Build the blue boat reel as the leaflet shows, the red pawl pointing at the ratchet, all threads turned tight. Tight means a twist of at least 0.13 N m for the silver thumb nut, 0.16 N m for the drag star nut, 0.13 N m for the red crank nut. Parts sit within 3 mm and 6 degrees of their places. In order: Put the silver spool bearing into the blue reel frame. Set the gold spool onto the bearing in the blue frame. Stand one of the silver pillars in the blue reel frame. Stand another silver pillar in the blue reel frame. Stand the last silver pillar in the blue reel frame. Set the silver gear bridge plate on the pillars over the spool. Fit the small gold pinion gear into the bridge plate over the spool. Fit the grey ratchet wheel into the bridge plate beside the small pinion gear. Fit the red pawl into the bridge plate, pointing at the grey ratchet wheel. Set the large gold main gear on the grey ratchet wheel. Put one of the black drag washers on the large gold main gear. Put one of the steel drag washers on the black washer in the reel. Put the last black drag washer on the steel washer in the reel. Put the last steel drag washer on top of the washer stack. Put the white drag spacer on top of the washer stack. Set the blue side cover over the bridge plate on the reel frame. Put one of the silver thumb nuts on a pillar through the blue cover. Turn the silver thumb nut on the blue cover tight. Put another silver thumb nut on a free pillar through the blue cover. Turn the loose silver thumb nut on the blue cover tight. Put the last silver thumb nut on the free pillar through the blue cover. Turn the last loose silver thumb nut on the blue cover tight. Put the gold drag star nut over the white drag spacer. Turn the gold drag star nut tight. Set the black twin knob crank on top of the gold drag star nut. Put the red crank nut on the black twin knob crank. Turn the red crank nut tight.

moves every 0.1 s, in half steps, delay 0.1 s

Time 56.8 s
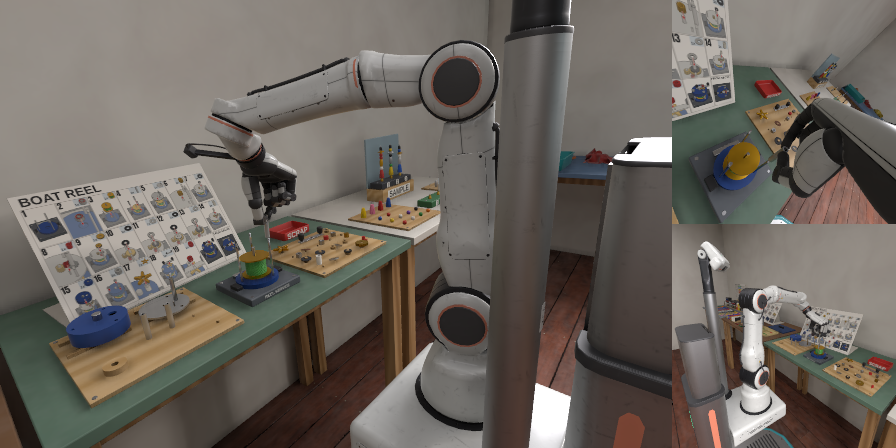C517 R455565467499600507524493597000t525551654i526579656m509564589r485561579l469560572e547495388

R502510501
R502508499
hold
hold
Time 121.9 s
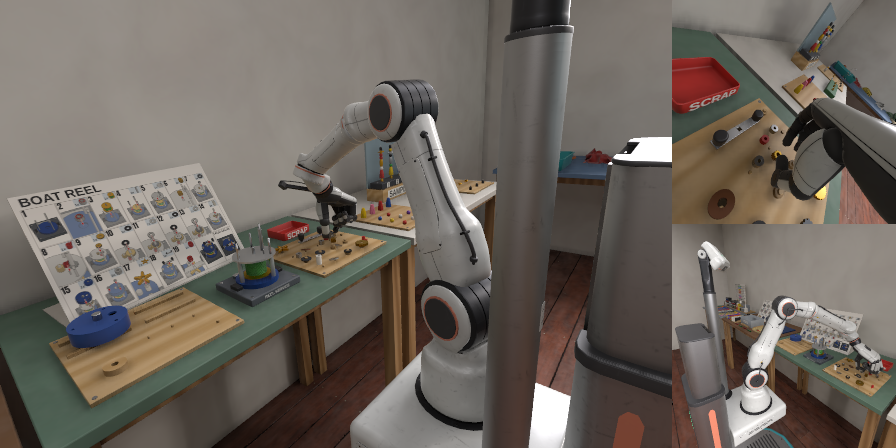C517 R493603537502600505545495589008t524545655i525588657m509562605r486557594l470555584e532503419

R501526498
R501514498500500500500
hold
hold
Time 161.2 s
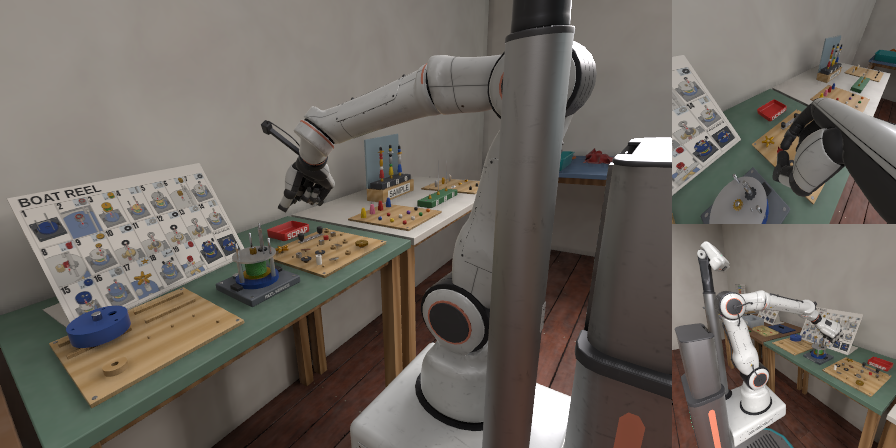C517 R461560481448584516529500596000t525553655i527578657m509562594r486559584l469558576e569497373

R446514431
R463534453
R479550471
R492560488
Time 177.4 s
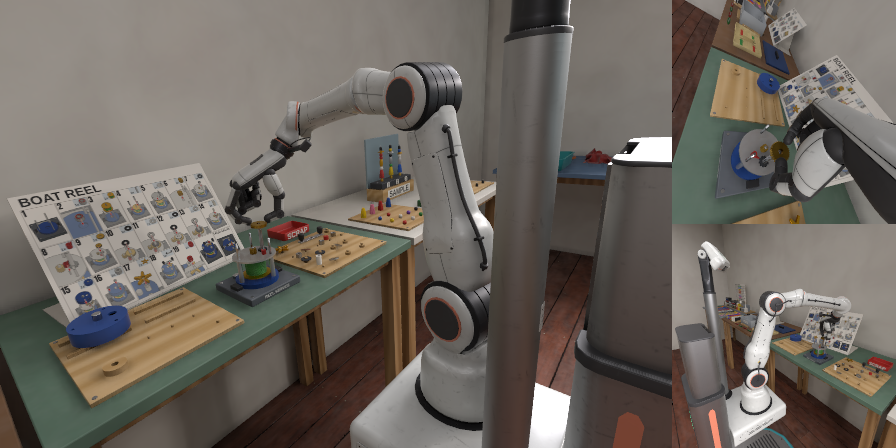C517 R446568475495600500405496470017t524540655i524591657m509564589r485560579l469559572e538498406

R501510498
R502510499
R502508499
R502508499
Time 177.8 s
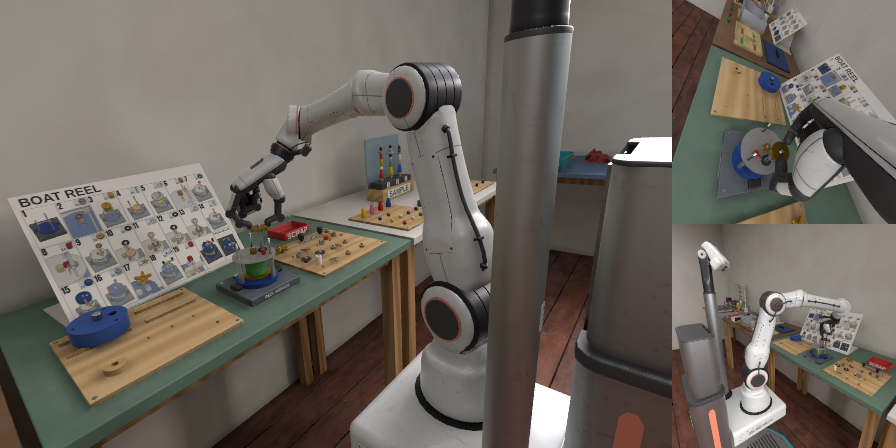C517 R446571475495600500405496470017t524540655i524591657m509564589r485560579l469559572e538498406

R502508499
R502510499
R501510498
R501510498
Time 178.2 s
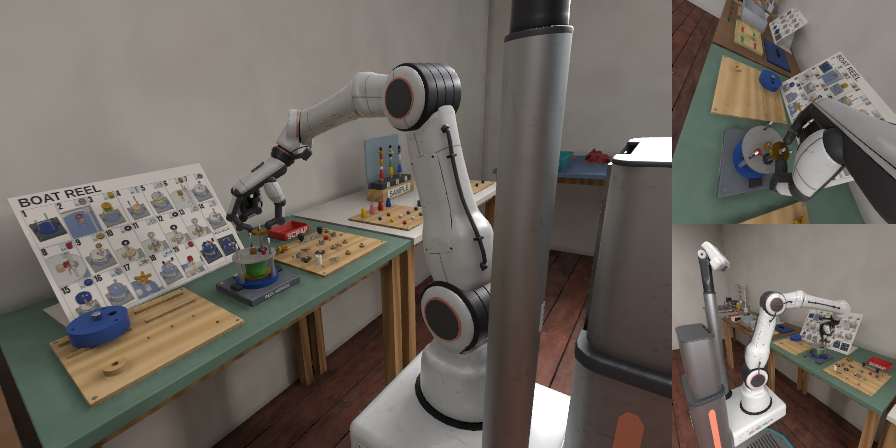C517 R446573475495600500405496470017t524540655i524591657m509564589r485560579l469559572e538498406

R502508499
R502508499
R502510499
R502510499
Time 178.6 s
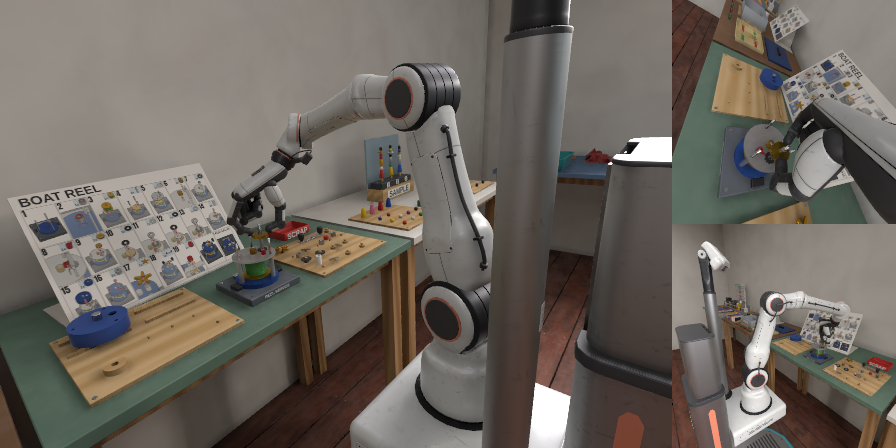C517 R446576475495600500405496470017t524540655i524591657m509564589r485560579l469559572e537498406

R502508499
R501508498
R501510498
R502510499
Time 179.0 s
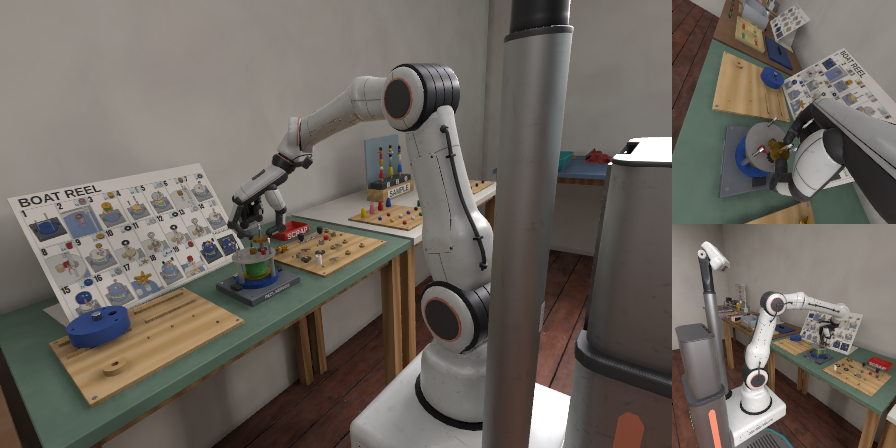C517 R446578475495600500405496470017t524540655i524591657m509564589r485560579l469559572e537498407

R502508499
R502508499
R502510499
R502510499
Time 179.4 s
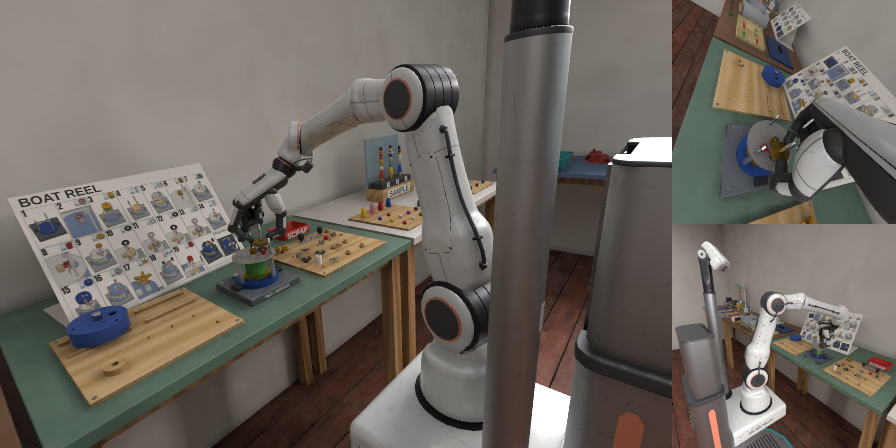C517 R446581475495600500405496470017t524540655i524591657m509564589r485560579l469559572e537498407

R501508498
R501508498
R502504499
R502500499
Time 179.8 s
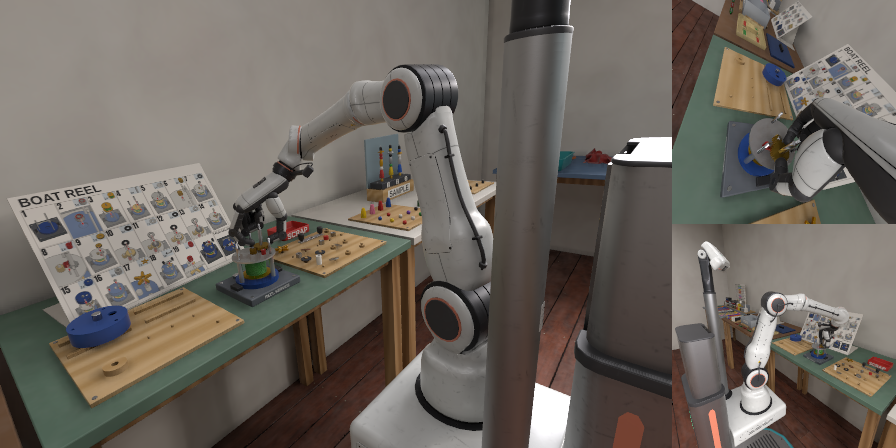C517 R446583475495600500405496470017t524540655i524591657m509564589r485560579l469559572e537498407

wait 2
Rt501505498i501495499
Rt500501500i500499500
Rt500499500i500501500
Rt500498500i500502499
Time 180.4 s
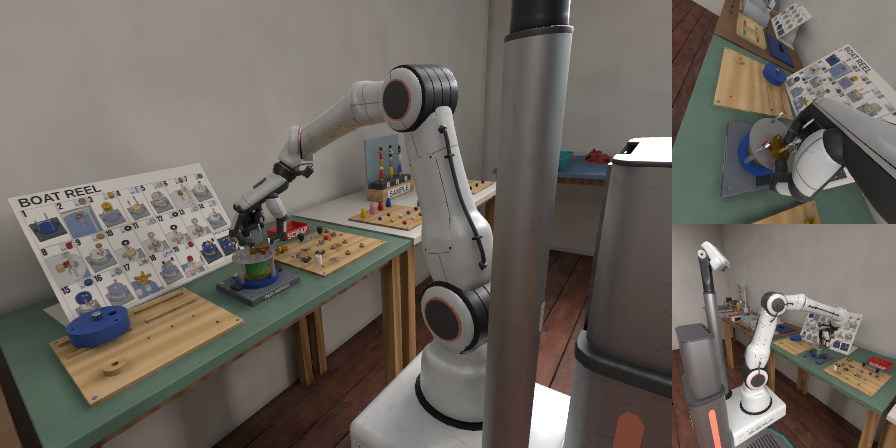C517 R446583475495600500405496470017t524540655i524591657m509564589r485560579l469559572e537498407

Rt500497500i500503500
Rt500498500i500504500m500498506r500497504l500500503
Rm500499508r500497509l500499505
Rm500500508r500497509l500498505
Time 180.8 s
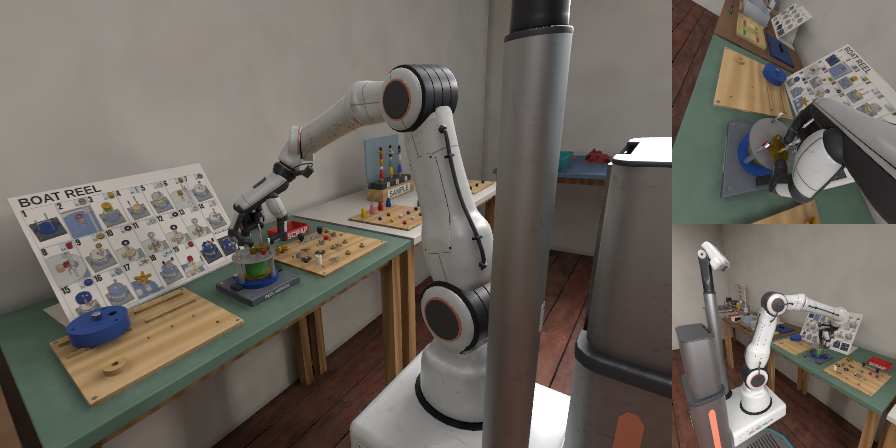C517 R446583475495600500405496470021t524537655i524595657m509563593r486558582l469559574e537498407

R502494499t500501500m500500508r500500504l501497507
R502482499m500499507r500500503
R502462499m500499506r500500503l501498504
R502440499l501500502
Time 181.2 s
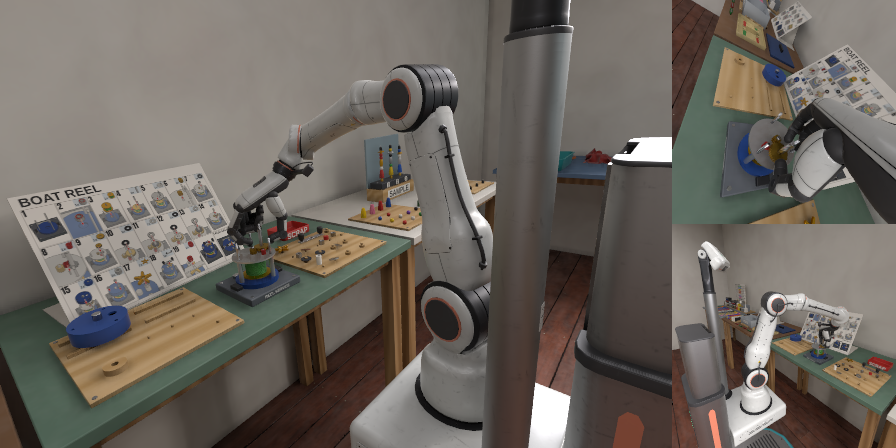C517 R446580475495600500405495470020t524538655i524596657m509562603r486557590l469556582e537498407

R507430504500502500500i500499500r500500504l501500502
R514434512500506500500t500502499i500497499m500500499r500500501l501500501
R525452522500510500500t499500500i499500500m500500501r500500502l500500501
R538476537500516500500t500502499i500498499m500500499r500501500
